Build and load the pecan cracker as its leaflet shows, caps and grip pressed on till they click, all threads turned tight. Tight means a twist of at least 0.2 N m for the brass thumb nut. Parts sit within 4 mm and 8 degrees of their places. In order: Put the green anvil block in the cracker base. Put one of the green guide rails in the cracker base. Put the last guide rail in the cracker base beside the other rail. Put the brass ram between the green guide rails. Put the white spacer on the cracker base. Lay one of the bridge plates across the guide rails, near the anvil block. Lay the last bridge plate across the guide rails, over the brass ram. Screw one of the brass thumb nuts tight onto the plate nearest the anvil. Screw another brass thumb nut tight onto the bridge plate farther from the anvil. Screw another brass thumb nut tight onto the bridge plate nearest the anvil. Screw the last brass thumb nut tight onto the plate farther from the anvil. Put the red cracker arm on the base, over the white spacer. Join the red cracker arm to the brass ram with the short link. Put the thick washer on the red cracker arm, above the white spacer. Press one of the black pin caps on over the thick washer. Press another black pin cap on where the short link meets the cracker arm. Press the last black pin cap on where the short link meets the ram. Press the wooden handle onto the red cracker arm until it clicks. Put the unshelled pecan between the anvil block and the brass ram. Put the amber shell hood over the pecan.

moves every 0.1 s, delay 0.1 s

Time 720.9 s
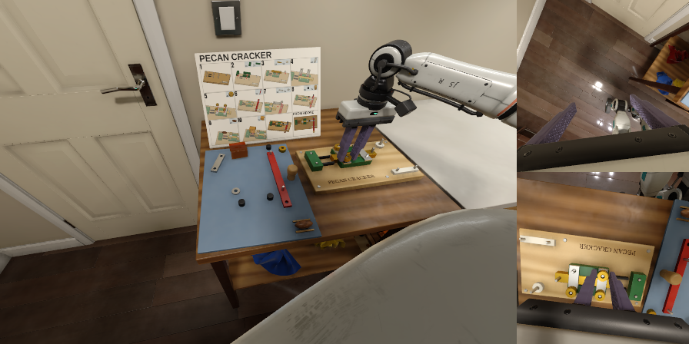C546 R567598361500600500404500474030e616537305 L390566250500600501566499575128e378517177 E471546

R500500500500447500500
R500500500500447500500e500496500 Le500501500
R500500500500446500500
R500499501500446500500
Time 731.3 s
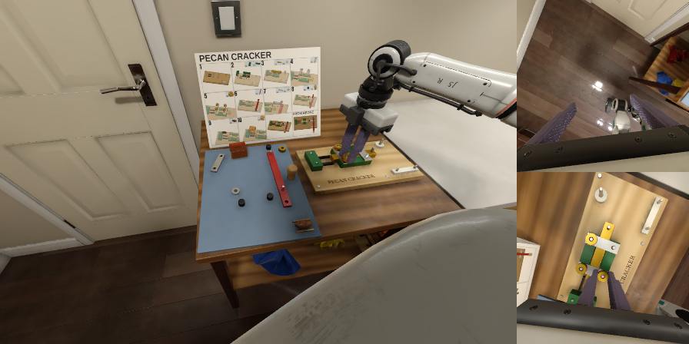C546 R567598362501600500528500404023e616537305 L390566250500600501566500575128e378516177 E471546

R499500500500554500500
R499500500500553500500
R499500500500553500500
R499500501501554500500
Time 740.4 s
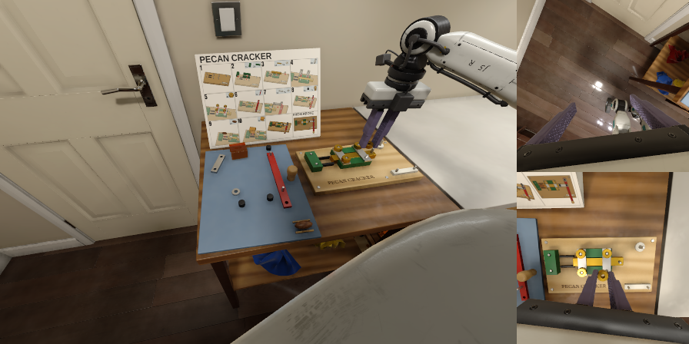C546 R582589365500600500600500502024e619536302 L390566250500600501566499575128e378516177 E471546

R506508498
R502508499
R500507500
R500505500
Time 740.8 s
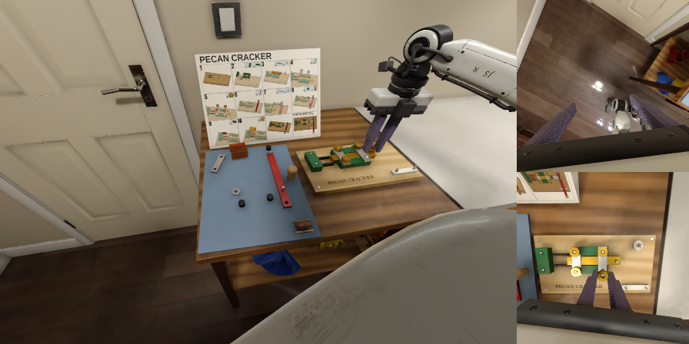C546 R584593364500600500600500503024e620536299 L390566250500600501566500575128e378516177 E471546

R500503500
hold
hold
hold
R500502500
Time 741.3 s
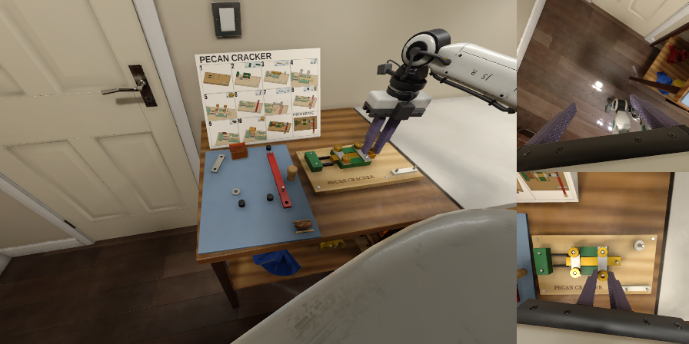C546 R584594364500600500600500502024e621536299 L390566250500600501566500575128e378516177 E471546

R500505500
R500506500
R500506500
R500506500
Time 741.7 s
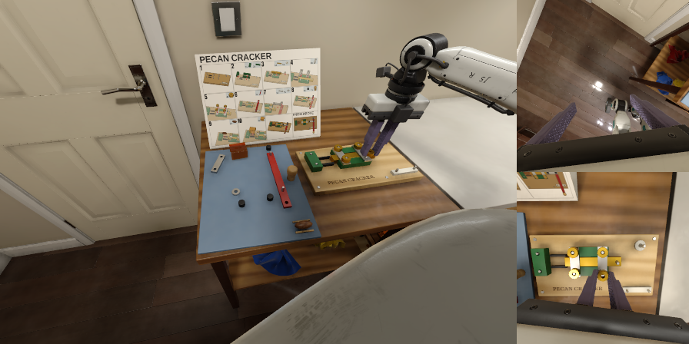C546 R584596364500600500600500502024e621536299 L390566250500600501566500575128e378516177 E471546

R500505500
R500505500
R500505500
hold
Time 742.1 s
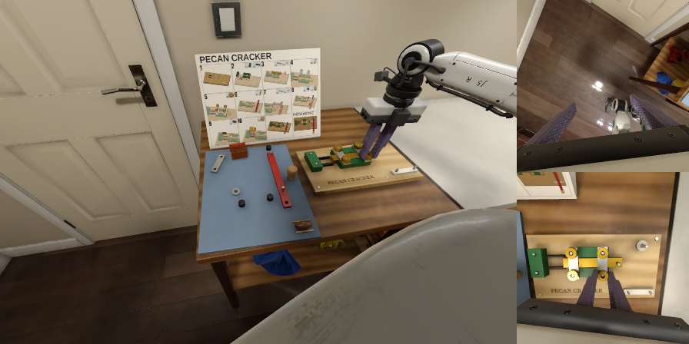C546 R584599364500600500600500502024e621536299 L390566250500600501566500575128e378516177 E471546

R500502500
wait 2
R500502500500513500500
R500502500500529500500
R500502500500541500500
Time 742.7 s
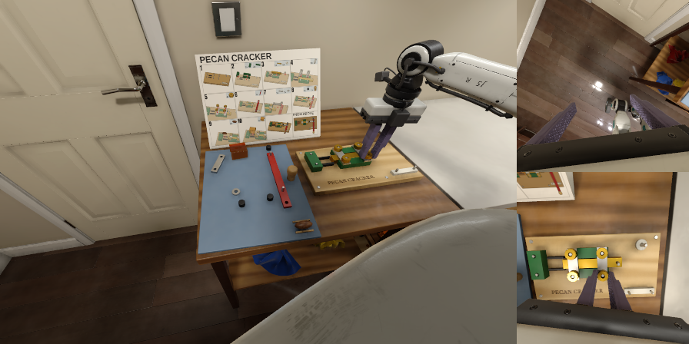C546 R584599365500600500600500494024e621536299 L390566250500600501566500575128e378516177 E471546

R500502500500550500500
R500502500500554500500
R500502500500554500500
R500502500500554500500
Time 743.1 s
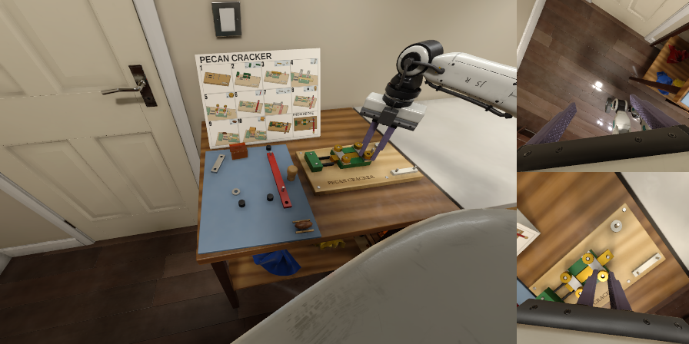C546 R584599365500600500572500430024e621536299 L390566250500600501566500575128e378516177 E471546

R500502500500554500500
R500502500500554500500
R500501500500554500500
R500501499500555500500
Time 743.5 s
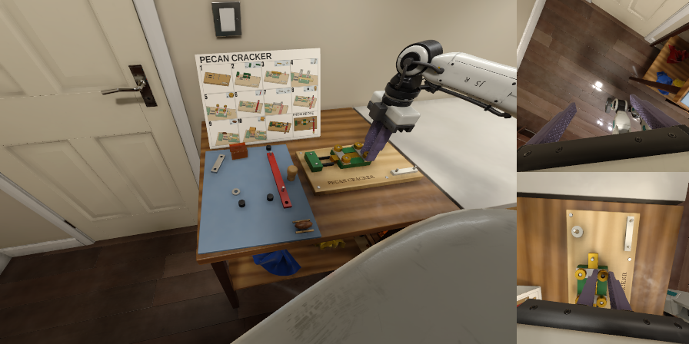C546 R584599365500600500497500400024e621536299 L390566250500600501566500575128e378516177 E471546

R500501499500555500500
R500501499500554500500
R500501499500553500500
R500501499500553500500
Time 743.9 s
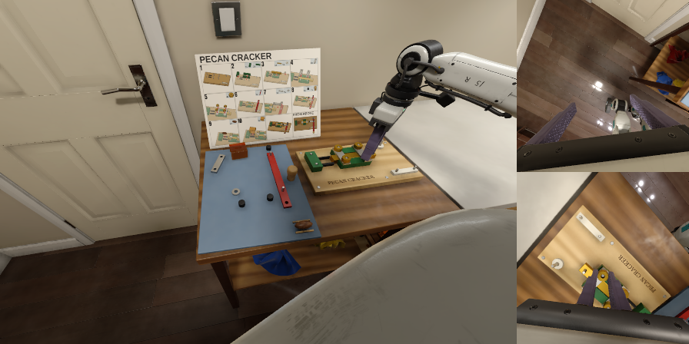C546 R584599365500600500424500435024e621536299 L390566250500600501566500575128e378516177 E471546

R500501499500554500500
R500501499500554500500
R500501499500554500500
R500500499500553500500
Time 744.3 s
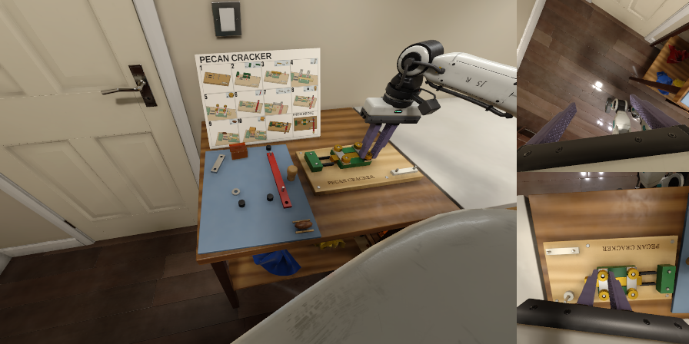C546 R584599365500600500401500512024e621536299 L390566250500600501566500575128e378516177 E471546

R500500499500553500500
R499500499500554500500
R499500499500554500500
R499500499500553501500
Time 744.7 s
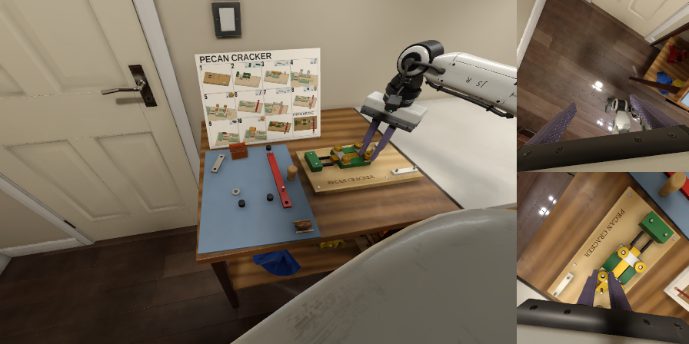C546 R584599365500600501442500581024e621536299 L390566250500600501566500575128e378516177 E471546

R499500499500552501500
R499500499500545501500
R499500500499534500510
R499500500499519500506
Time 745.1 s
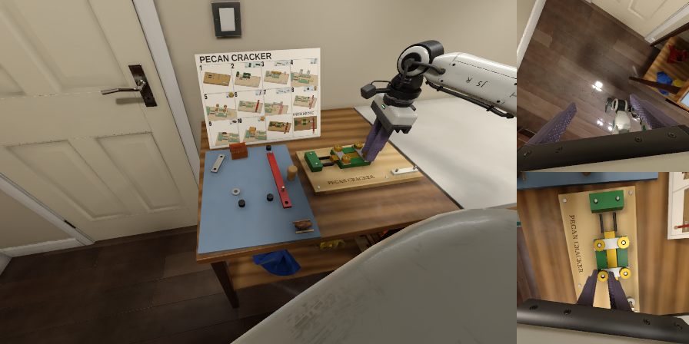C546 R584599364500600501515499599024e621536298 L390566250500600501566500575128e378516177 E471546

hold
hold
hold
hold
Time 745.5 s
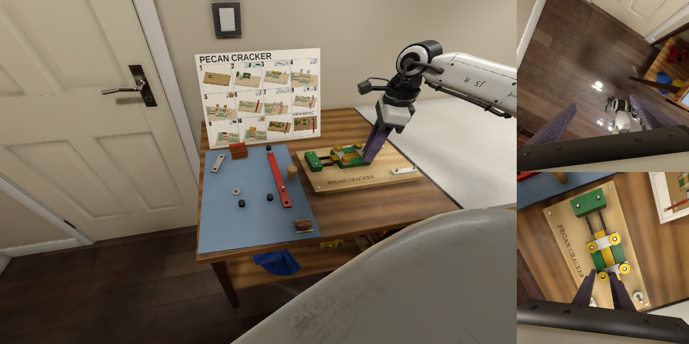C546 R584599364500600500531500595031e620536299 L390566250500600501566500575128e378516177 E471546

R500500500500498500500
R500500500500486500500
R500500500500472500500
R500500500500460500500
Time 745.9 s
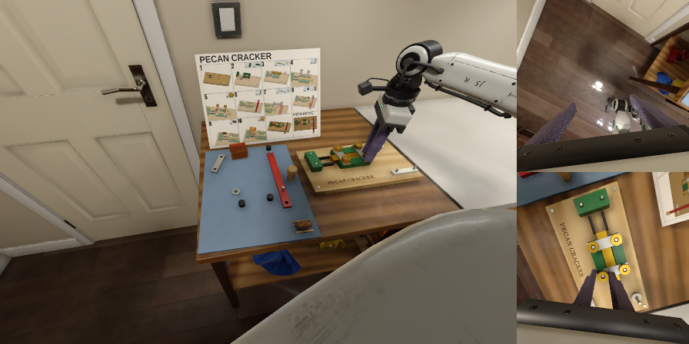C546 R584599365500600500522500597030e620536299 L390566250500600501566500575128e378516177 E471546

R500500500500451500500
R500500500500447500500
R500500500500446501500
R500500500500446501500
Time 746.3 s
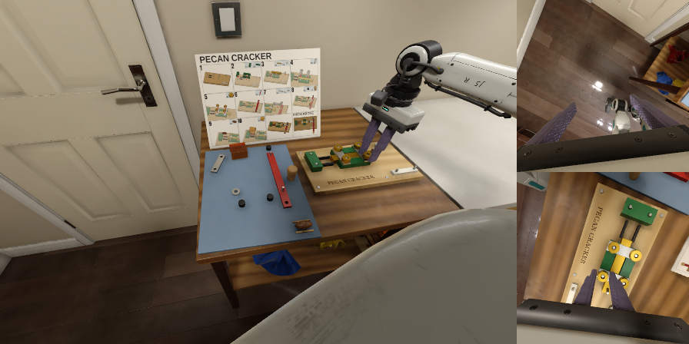C546 R584599364500600500453500588030e620536299 L390566250500600501566500575128e378516177 E471546

R501500500501447500500
R500500500501447500500
R500499500500446500500
R500500500500446500500
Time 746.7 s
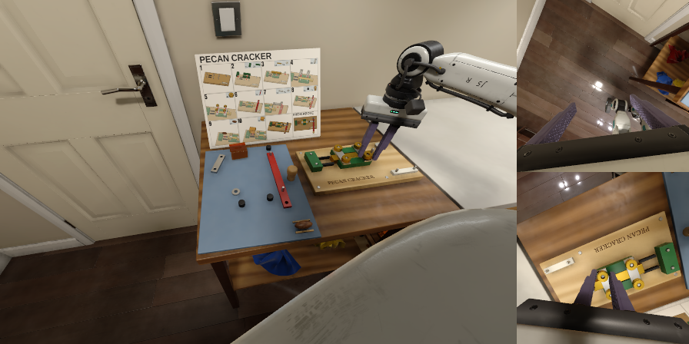C546 R584599364500600500403500526030e621536299 L390566250500600501566500575128e378516177 E471546

R500500500500446500500
R500500500500447500500
R500500500500447500500
R500500500500446500500
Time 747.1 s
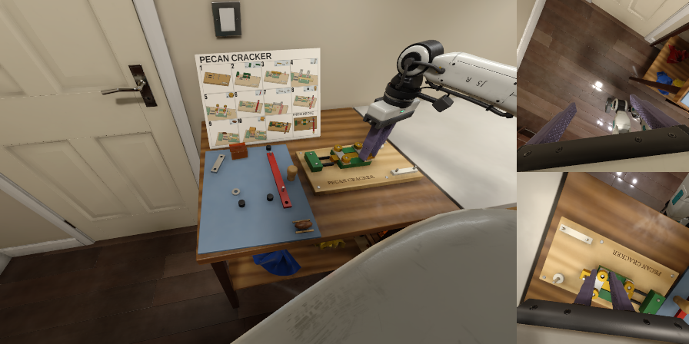C546 R584599364500600500416500446030e621536299 L390566250500600501566500575128e378516177 E471546

R500500500500446500500
R500500500500447500500
R500500500500447500500
R500500500500446500500
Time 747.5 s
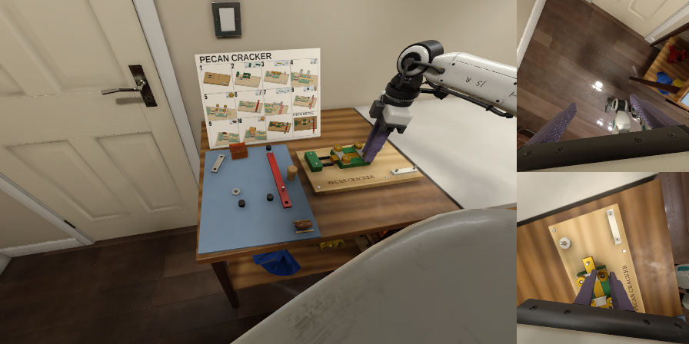C546 R584599364500600500483500401030e621536299 L390566250500600501566500575128e378516177 E471546

R500500500500446500500
R500500500500446500500
R500500500500447500500
R500500500500447500500
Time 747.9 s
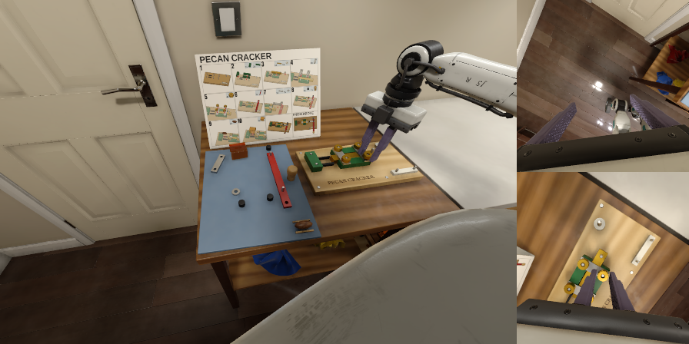C546 R584599364500600500562500421030e621536299 L390566250500600501566500575128e378516177 E471546

R501500500500448500500
R501500500500455500500
R500500500500466500500
R500500500500481500500
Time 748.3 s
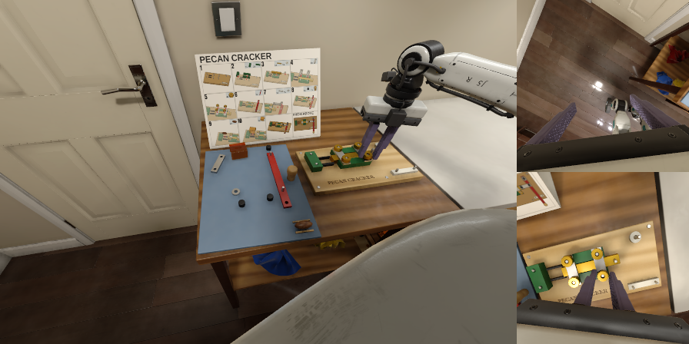C546 R584599364500600500599500486030e621535299 L390566250500600501566500575128e378516177 E471546

hold
hold
R500500500500500499480
hold
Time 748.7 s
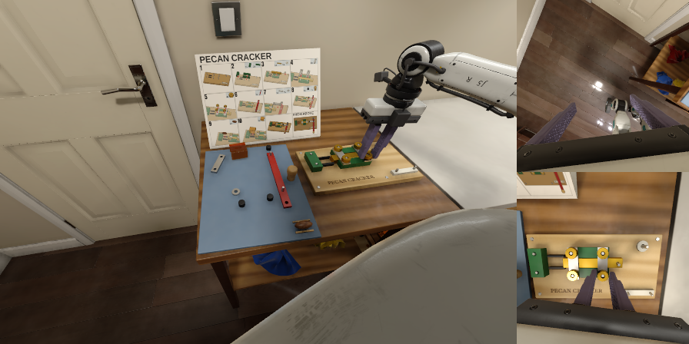C546 R584599364500600500600500503030e621535299 L390566250500600501566500575128e378516177 E471546

hold
hold
hold
hold
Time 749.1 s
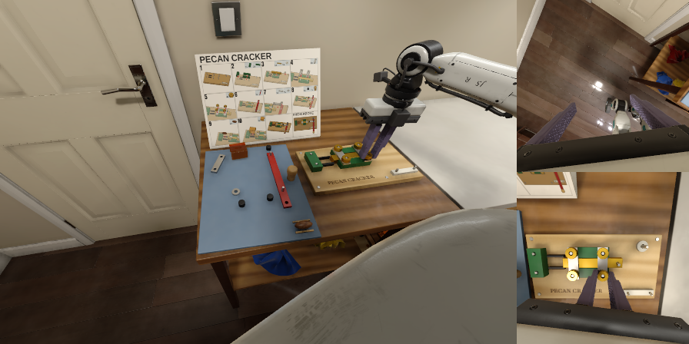C546 R584599364500600500600500503024e621536299 L390566250500600501566500575128e378516177 E471546

hold
hold
R500500500500514500500
R500500500500530500500
R500500500500541500500
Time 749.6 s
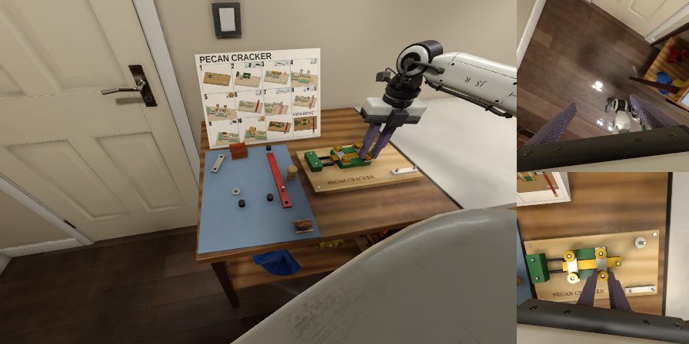C546 R584599364500600500599500488023e621536299 L390566250500600501566500575128e378516177 E471546

R500500500500549500500
R500500500500553500500
R500500500500554500500
R500500500500554500500
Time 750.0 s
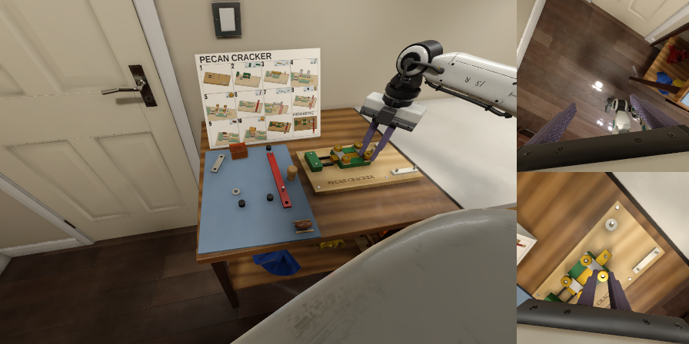C546 R584599364500600500564500423023e621536299 L390566250500600501566500575128e378516177 E471546

R500500500500553500500
R500500500500553500500
R500500500500554500500
R500500500500554500500
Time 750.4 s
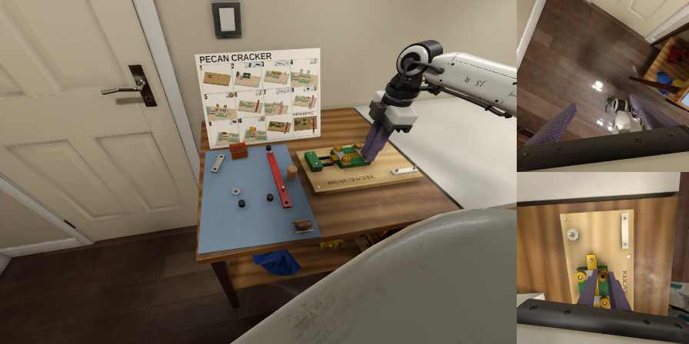C546 R584599365500600500487500401023e621536299 L390566250500600501566500575128e378516177 E471546

R500500500500554500500
R500500499500554500500
R500500499500553500500
R500500499500553500500
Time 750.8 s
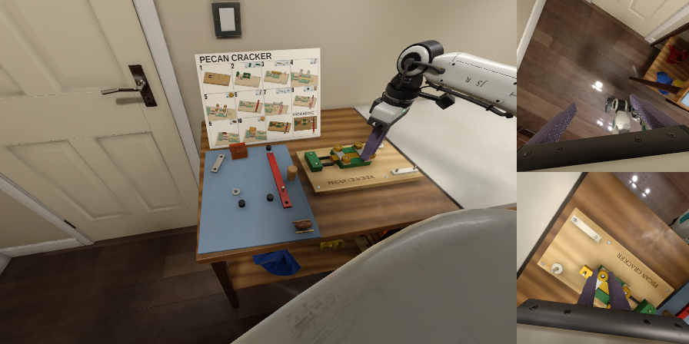C546 R584599365500600500418500443023e621535299 L390566250500600501566500575128e378516177 E471546

R500500499500554500500
R500500499500554500500
R500500499499554500500
R500500499499553500500
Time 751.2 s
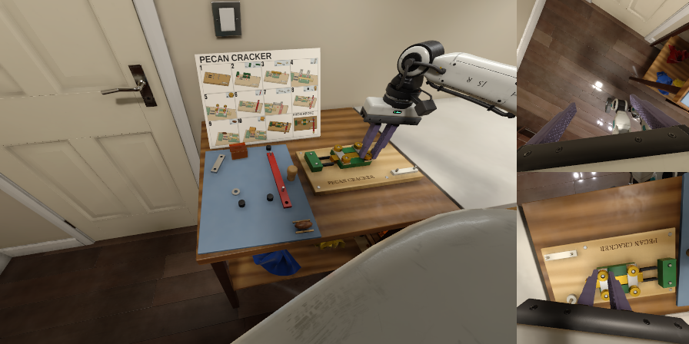C546 R584599365500600501403500522023e621535298 L390566250500600501566500575128e378516177 E471546

R500500499500553500500
R499500499500554500500
R499500499500554500500
R499500499499554500500
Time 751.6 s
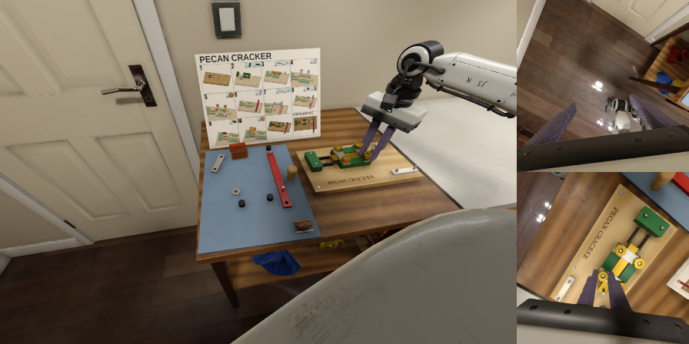C546 R584599365500600501451500587023e621535298 L390566250500600501566500575128e378516177 E471546

R499500499499552500500
R499500500500544500500
R499500500500534500510
R499500500500519501506
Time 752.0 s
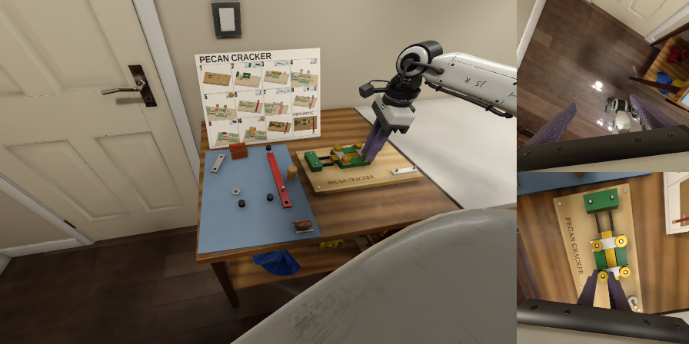C546 R584599365501600500521500598023e621535299 L390566250500600501566500575128e378516177 E471546

R499500500500506501500
hold
R500500500
hold
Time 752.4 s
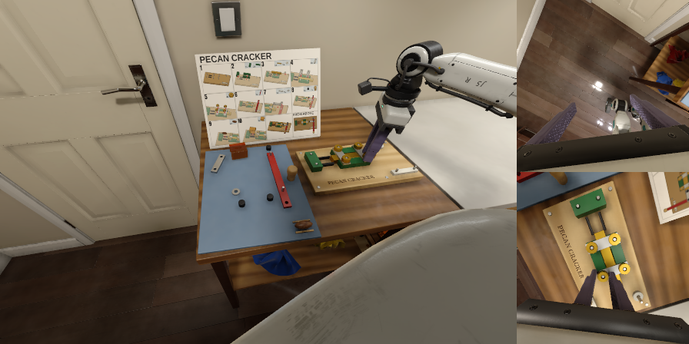C546 R584599364500600500532500595029e621535299 L390566250500600501566500575128e378516177 E471546

R501500500500498500500
R500500500500486500500
R500500500500472500500
R500500500500459500500
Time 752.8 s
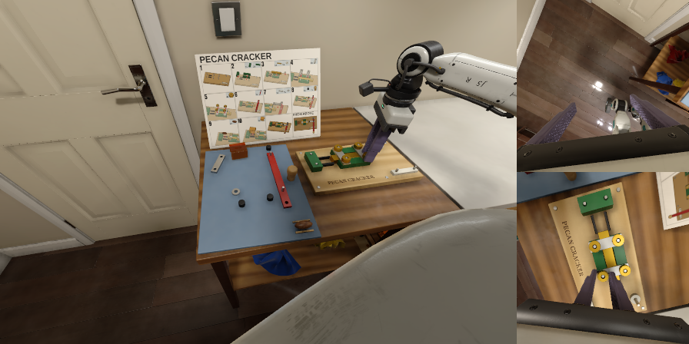C546 R584599364500600500517500599029e621535299 L390566250500600501566500575128e378516177 E471546

R500500500500451500500
R500500500500447500500
R500500500500446500500
R500500500501446500500
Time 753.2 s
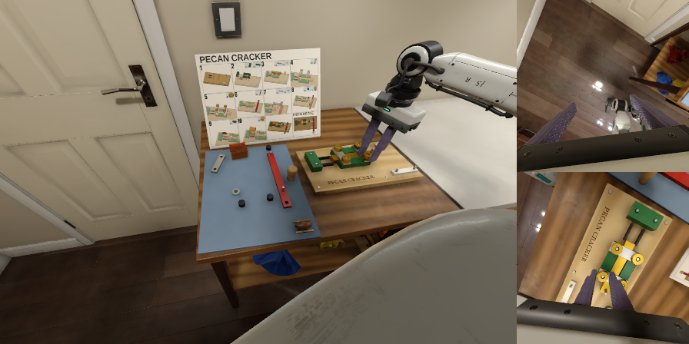C546 R584599364500600500444500583029e621535299 L390566250500600501566500575128e378516177 E471546

R500500500501447500500
R500500500500447500500
R500500500500446500500
R500500500500446500500
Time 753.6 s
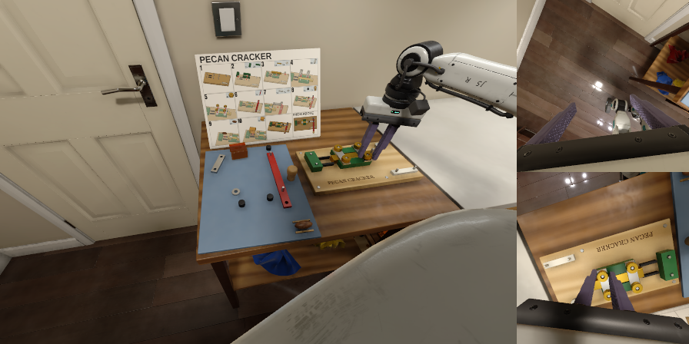C546 R584599364500600500401500515029e621535299 L390566250500600501566500575128e378516177 E471546

R500500500500447500500
R500500500500447500500
R500500500500446500500
R500500500500446500500
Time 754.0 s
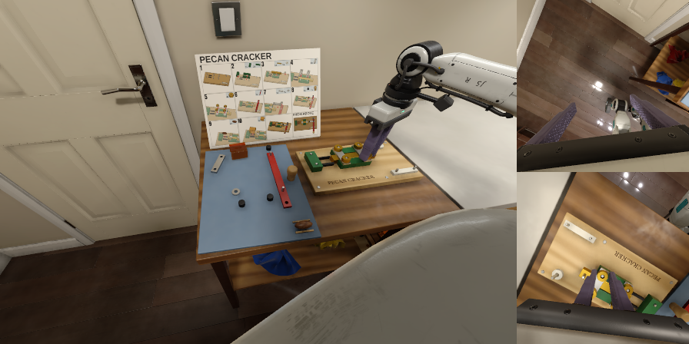C546 R584599364500600500422500437029e621535299 L390566250500600501566500575128e378516177 E471546

R500500500500446500500
R500500500500446500500
R500500500500447500500
R500500500500447500500
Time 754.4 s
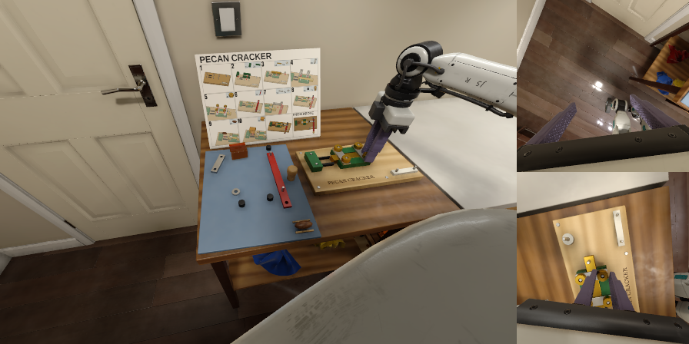C546 R584599364500600500494500400029e621535299 L390566250500600501566500575128e378516177 E471546

R500500500500446500500
R500500500500446500500
R500500500500447500500
R500500500500447500500
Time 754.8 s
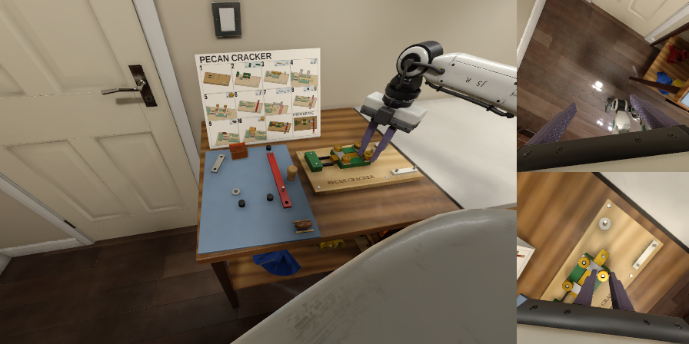C546 R584599364500600500569500428029e621535299 L390566250500600501566500575128e378516177 E471546

R500500500500448500500
R500500500500455500500
R500500500500466500500
R500500500500481500500
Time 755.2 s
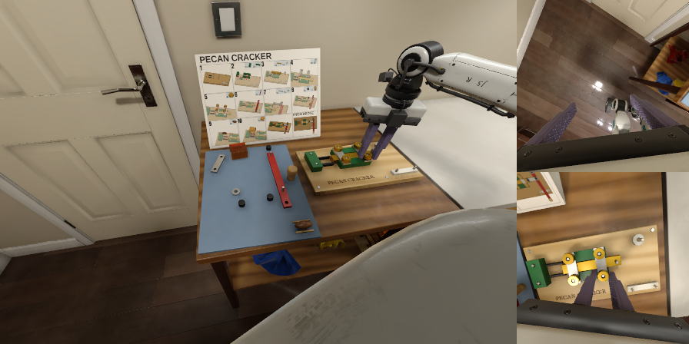C546 R584599364500600500600500492029e621535299 L390566250500600501566500575128e378516177 E471546

hold
hold
R500500500500500499480
hold
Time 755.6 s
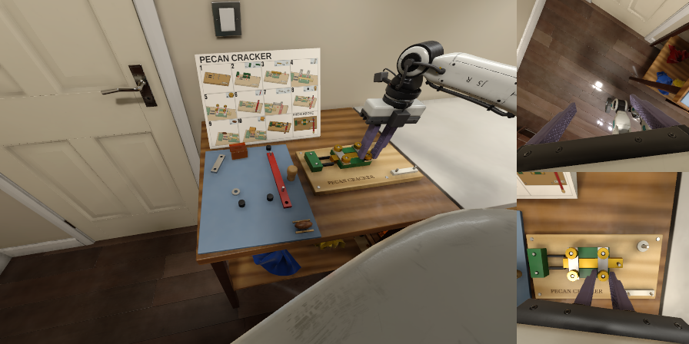C546 R584599364500600500600500503029e621535299 L390566250500600501566500575128e378516177 E471546

hold
hold
hold
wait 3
R500500500500514501500
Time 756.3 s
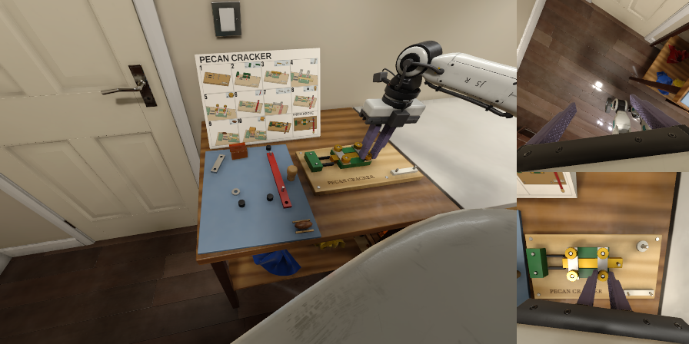C546 R584599364501600500600499503023e621535299 L390566250500600501566500575128e378516177 E471546

R500500500500530501500
R500500500500541500500
R500500500500549500500
R500500500500553500500
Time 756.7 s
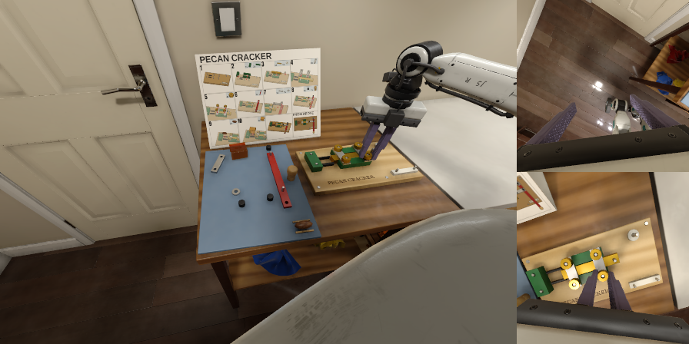C546 R584599364500600500593500464023e621535299 L390566250500600501566500575128e378516177 E471546

R500500500500554500500
R500500500500554500500
R500500500500554500500
R500500500500553500500
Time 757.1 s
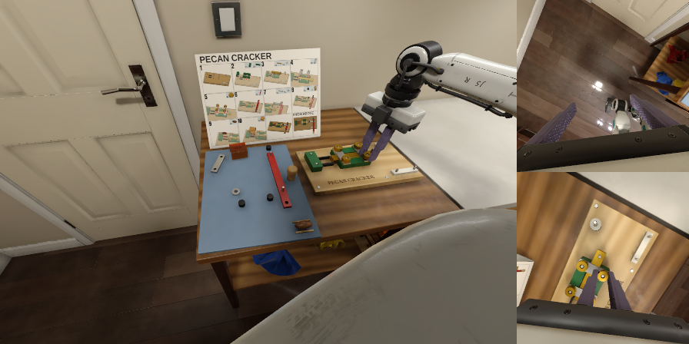C546 R584599364500600500537500407023e621535299 L390566250500600501566500575128e378516177 E471546

R500500500500553500500
R500500500500554500500
R500500500500554500500
R500500499500554500500
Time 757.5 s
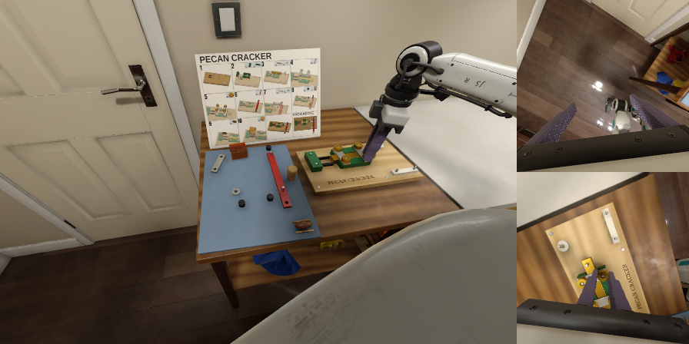C546 R584599365500600500457500410023e620535299 L390566250500600501566500575128e378516177 E471546

R500500499500554500500
R500500499500553500500
R500500499500553500500
R500500499500554500500
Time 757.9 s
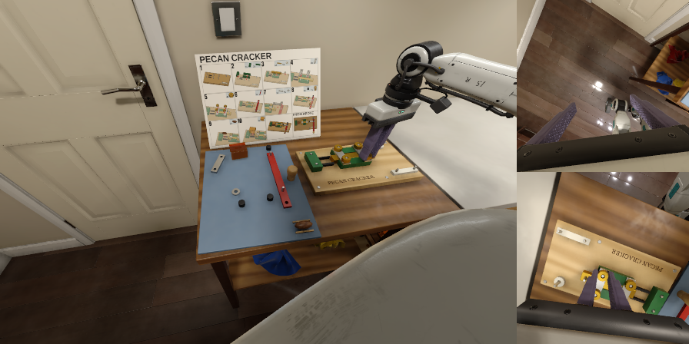C546 R584599365500600500404500471023e621535299 L390566250500600501566500575128e378516177 E471546

R500500499500554500500
R500500499500553500500
R500500499500553500500
R499500499500554500500
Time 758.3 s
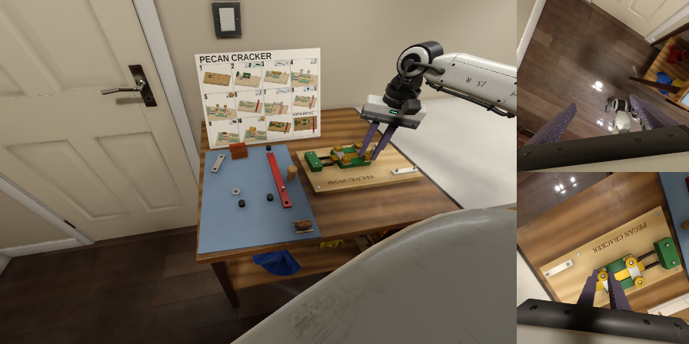C546 R584599365500600500414500551023e621535299 L390566250500600501566500575128e378516177 E471546

R499500499500554500500
R499500499500553500500
R499500499500552500500
R499500500500545501500
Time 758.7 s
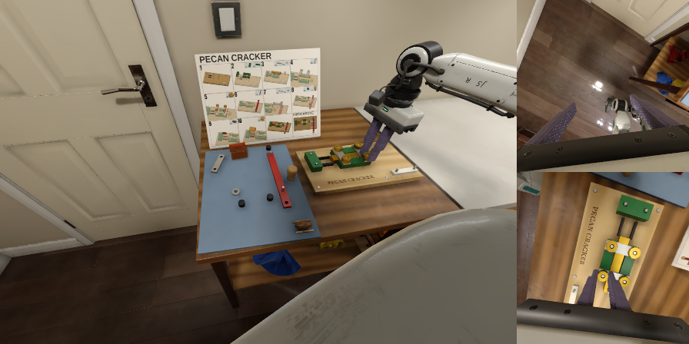C546 R584599364500600500479500598023e621535299 L390566250500600501566500575128e378516177 E471546

R499500500500534501510
R499500500500519500506
hold
hold
